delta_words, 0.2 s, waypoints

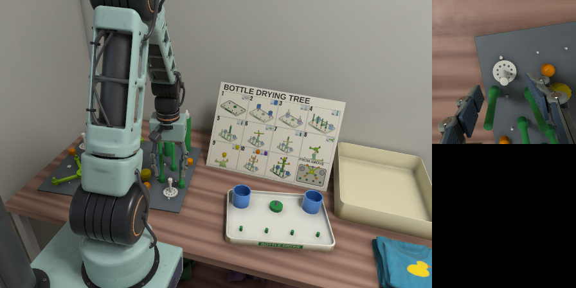R -105 644 784, 1 100 -1, -100 1 4, 65. Base. Camera 747, 3 57 82, 100 -5 0

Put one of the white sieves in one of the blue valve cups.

R down 4 tipaway 0 close 39 B500500500
